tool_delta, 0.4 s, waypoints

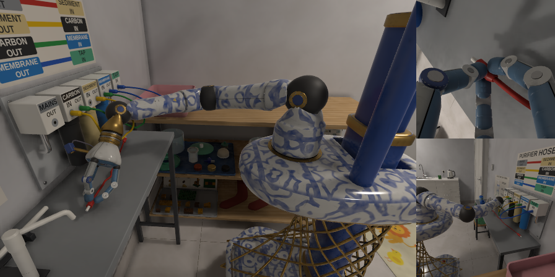R -305 404 434, -13 67 -73, 10 74 66, 6, tips 0 -7 144, 12 4 146, -13 4 146. Base. Camera 1226, 0 46 89, 100 -1 0

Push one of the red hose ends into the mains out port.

R487451491495512511494t500506496i481492489m519494489 B500500500
